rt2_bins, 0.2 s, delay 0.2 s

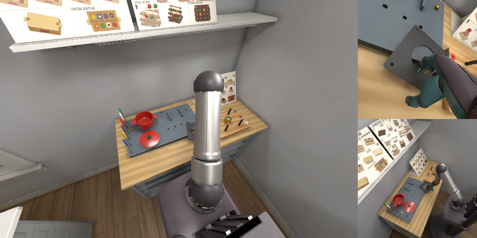R 403 -218 40, -19 6 -98, 94 -29 -20, 66, tips 15 7 125, 23 88 125, 6 87 126, -9 40 66, -21 39 59. Base. Camera 14 122 832, 60 -26 -76, -39 -92 0

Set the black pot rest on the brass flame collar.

0 128 128 126 128 128 128 81 128 128 128 128 128 128 128 128 128 128 128 128 128 128 128 128 128 128
